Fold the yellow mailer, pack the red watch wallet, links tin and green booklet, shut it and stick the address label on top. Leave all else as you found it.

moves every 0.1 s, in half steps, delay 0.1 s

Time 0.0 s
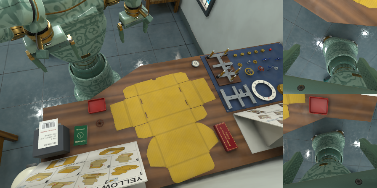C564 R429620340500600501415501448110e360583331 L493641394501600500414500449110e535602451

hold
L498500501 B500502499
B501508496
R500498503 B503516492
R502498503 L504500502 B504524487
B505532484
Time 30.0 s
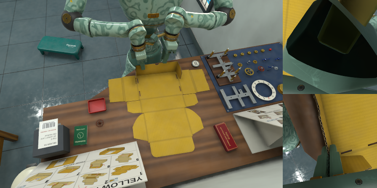C564 R505678374517596480514477404003e426627402 L530667380489596476485523596021e602631420

hold
hold
L519472489506478508495
L539448476511454519490
L559452459517436527500
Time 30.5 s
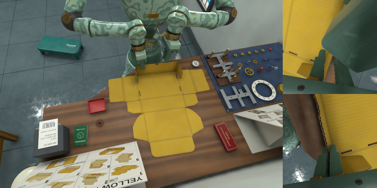C564 R505678374517596480514477404003e426627402 L535662377486597478468517593011e606629419

L573470447521424532497
L582486435522418536500
L586500432520414537493e542498534
L588512428522414536500e529504533
L587520426520418535500e519504523
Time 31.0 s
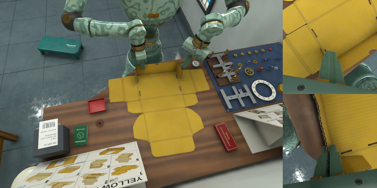C564 R505678374517596480514477404003e425627402 L559659358467593481410476537000e618626425

R498500501501500494500 L586528425517426530500e511504515
R496498501502500486500 L585538426515438524500e498504504
R493496500503500480500 L574550428509460516500
R492496499503500480500e466500525 L562560432503480508500
R493496498504500482500 L536574444
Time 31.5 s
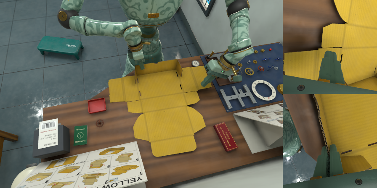C564 R504677374528594481512477403003e419626406 L578670340460588476409458496000e616626424

R494498499505500486500 L509582459499500498500
R497500500501500492500 L477562475
L452530485
R501502502500500503500 L452494493
R503504500500500507500 L463468497
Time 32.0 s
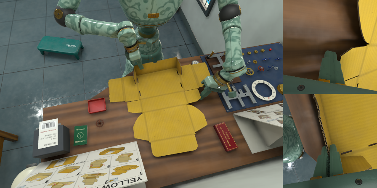C564 R503677374532593482511477403003e417626408 L573682333461589475409458495000e606628418

R508506501500500510500 L466466498
R508506501499500513500 L460476497
R508506501498500514500 L455488493
R508506501498500514500 L454500494
R506504501498498511500 L449508495
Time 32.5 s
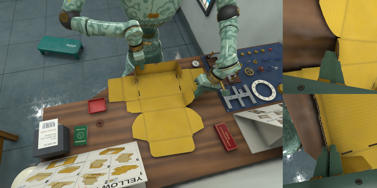C564 R505678374519596480513478403003e424627404 L562677331461589475409459496000e602627415

R503502500499498506500 L445512493
R501502502 L442520492
L444528494
L446532495
L454530494
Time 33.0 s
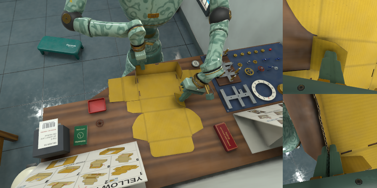C564 R505678374518596480514477404003e425627403 L547683329461589476409459496000e591628412

L468520496
L480508497
L490504500
R502502499 L493504500
hold
